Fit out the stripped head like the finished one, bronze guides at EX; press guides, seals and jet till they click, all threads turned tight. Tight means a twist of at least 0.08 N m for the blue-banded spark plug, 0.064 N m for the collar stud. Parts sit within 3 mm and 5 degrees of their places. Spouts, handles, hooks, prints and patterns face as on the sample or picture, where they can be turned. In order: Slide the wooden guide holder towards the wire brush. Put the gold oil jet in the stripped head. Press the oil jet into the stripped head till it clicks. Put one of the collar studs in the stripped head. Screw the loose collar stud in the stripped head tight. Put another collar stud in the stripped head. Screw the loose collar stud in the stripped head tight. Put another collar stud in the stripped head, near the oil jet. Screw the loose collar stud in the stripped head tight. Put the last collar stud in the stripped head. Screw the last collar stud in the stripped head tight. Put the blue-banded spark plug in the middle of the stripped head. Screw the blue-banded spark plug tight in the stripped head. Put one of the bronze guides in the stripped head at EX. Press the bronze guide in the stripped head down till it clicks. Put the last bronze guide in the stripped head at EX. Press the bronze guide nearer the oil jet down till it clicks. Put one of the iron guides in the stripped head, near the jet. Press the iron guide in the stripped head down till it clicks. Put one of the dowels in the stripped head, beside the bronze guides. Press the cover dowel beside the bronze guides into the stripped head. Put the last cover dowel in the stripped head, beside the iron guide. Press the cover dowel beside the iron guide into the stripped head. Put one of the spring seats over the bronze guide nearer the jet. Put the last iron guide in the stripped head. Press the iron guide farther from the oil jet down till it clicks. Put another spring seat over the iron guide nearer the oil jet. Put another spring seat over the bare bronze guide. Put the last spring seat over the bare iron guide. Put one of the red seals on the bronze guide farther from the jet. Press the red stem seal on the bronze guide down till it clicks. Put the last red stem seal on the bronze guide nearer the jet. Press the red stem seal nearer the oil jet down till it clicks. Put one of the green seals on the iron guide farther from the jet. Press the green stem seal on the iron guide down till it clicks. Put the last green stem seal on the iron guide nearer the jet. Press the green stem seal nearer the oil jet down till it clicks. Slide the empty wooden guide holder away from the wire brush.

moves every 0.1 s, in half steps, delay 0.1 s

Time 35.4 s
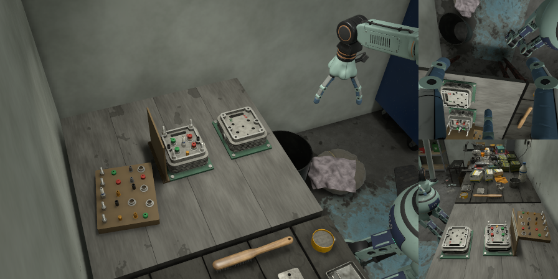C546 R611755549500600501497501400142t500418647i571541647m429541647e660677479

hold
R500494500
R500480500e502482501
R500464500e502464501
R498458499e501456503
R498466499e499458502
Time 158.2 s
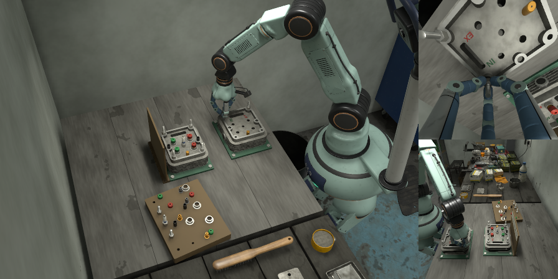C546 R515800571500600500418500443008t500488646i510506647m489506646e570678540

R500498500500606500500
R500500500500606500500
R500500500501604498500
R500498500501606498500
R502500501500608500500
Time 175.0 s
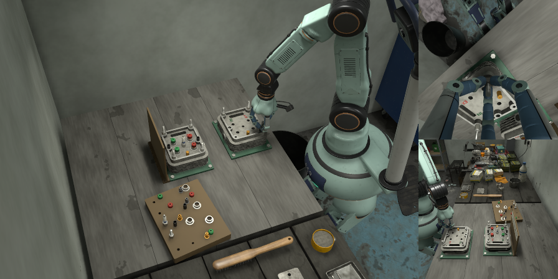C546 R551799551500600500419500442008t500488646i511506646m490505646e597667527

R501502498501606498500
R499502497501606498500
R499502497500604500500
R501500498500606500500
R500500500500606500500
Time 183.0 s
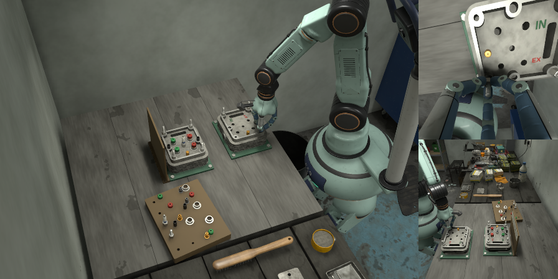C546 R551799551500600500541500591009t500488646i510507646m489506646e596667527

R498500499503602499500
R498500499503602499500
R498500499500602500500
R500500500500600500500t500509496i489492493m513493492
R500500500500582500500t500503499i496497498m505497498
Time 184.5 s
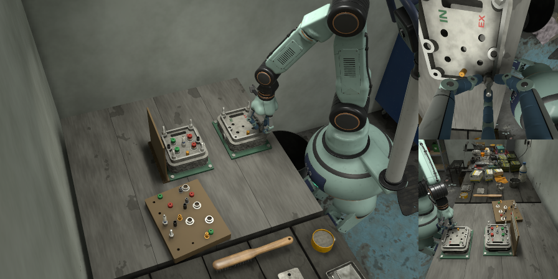C546 R551799551500600500600500503025t500480646i518510646m482510647e596667527

R500500500500398500500
R500500500499400502500
R500500500499400502500
R500500500500398500500
R500500500500398500500
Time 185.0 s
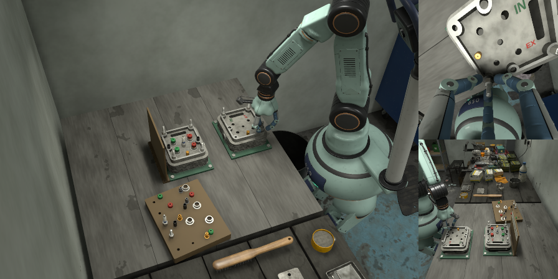C546 R551799551500600500555500583025t500480646i518510646m482510647e596667527

R500500500498398499500
R500500500498400499500
R499500502499400502500
R500500500499398502500
R500500500500398500500
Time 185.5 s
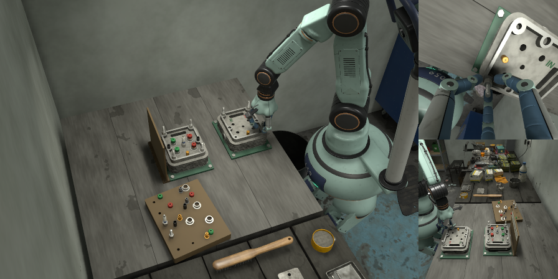C546 R550799551500600500462500593025t500480646i518510646m482510647e596667527

R500500500500400500500
R500500500500400500500
R500500500500398500500
R500500500498398499500
R500500500498398499500
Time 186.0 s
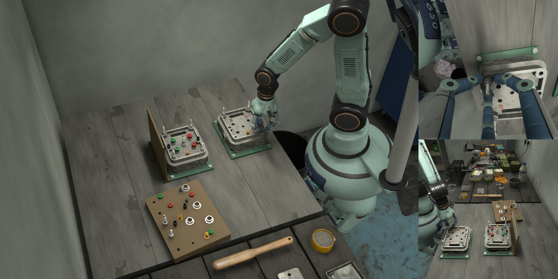C546 R551799551500600500402500522025t500480646i518510646m482510647e596667527

R500500500500398500500
R500500500500398500500
R500500500500398500500
R500500500499400502500
R500500500499400502500
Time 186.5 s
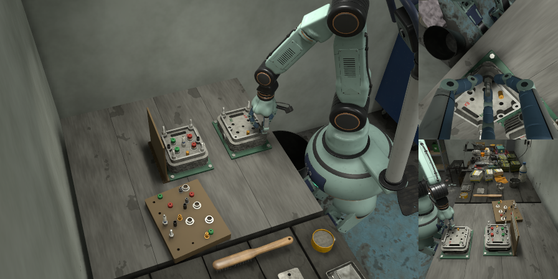C546 R550799551500600500427500432025t500480646i518510646m482510647e596667527

R500500500500398500500
R500500500500398500500
R500500500500402500500t500504500i496497500m505497500
R500500500500420500500
R500500500500440500500t500504500m505497500
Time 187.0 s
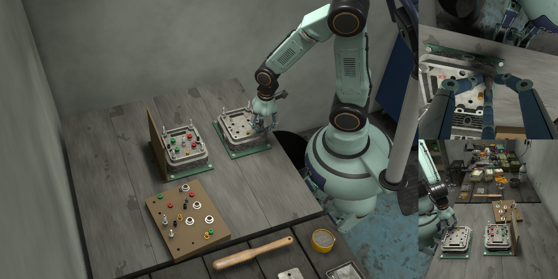C546 R550799551500600500512500401021t500481646i516509647m484509647e596667527

R500500500500466500500t500504500i496498500m505497499
Rt500504500i496498500m505497499
Rt500504500i496498500m505497500
Rt500501500i498499499m501499499
R500500500500508500500t500505497i492496495m507496495
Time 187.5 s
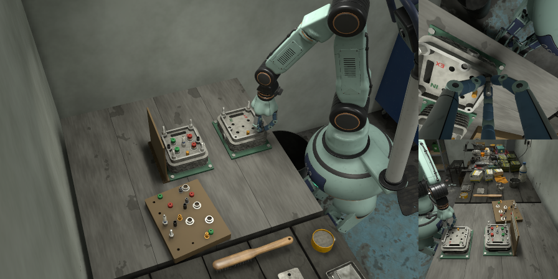C546 R550799551500600500532500405012t500486647i513507647m489506647e596667527

R500502500500544500500t500510494i486492491m513493491
R500502500500582500500t500512493i483491489m516491489
R500500500500598500500i484491490m515491490
R500498500500600500500i485492491
R500498500501600498500m515492491
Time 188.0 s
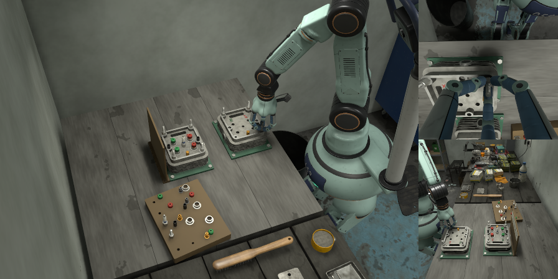C546 R550799551500600500472500404009t500487646i511506646m490505646e596667527

R500498500501602498500
R500498500500602500500
R501498498500602500500
R501498498500602500500
R501500498500602500500
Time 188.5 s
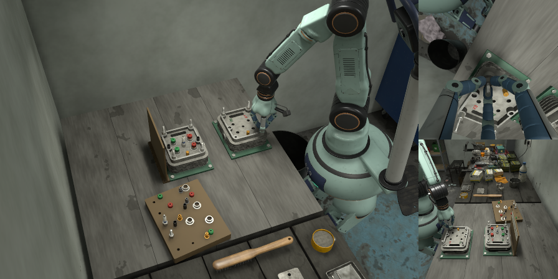C546 R550799551500600500405500469009t500487646i511506646m490505646e596667527

R501498498500600500500
R501498498501602498500
R499500497501602498500
R499498497500600500500
R499498497500600500500
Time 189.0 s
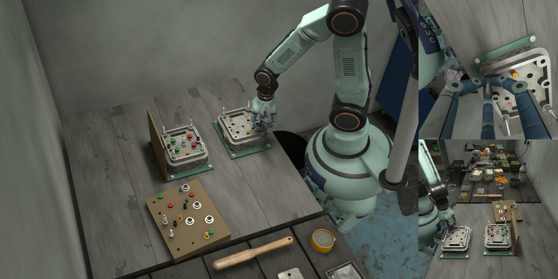C546 R551799551501600500420500560009t500487645i510507646m489505646e596667528

R499500497500600500500i487490492
R498498499502602501500
R498498499502602501500
R499500497500602500500
R498500499500602500500
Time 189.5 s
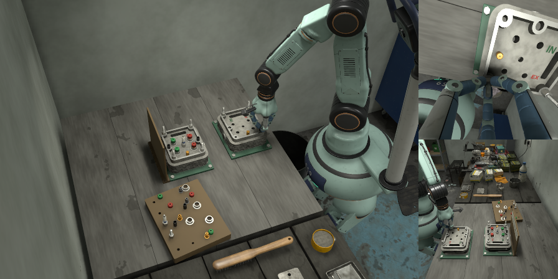C546 R551799551500600500504500600009t500487645i511507646m489505646e596667527

R498498499500600500500
R498498499500600500500
R498500499500602500500
R498500499501602498500
R498498499501602498500
